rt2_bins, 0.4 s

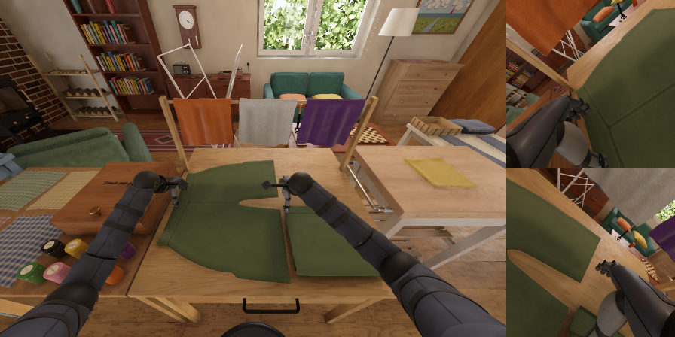R 591 -130 868, -1 0 -100, 100 -1 -1, 96, tips 15 -31 112, 21 123 112, 4 125 114, -13 125 109, -29 118 91. L 604 314 862, -1 0 -100, -100 1 1, 80, tips 15 1 125, 21 -94 125, 4 -94 125, -12 -95 122, -27 -93 108. Base. Head 0 41. Camera 134 0 1436, 75 0 -66, 0 -100 0

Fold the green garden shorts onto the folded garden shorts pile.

0 146 158 106 128 128 128 0 128 128 128 128 128 128 128 128 128 128 128 128 128 128 128 139 141 110 128 128 128 42 128 128 128 128 128 128 128 128 128 128 128 128 128 128 128 128 128 128 128 128
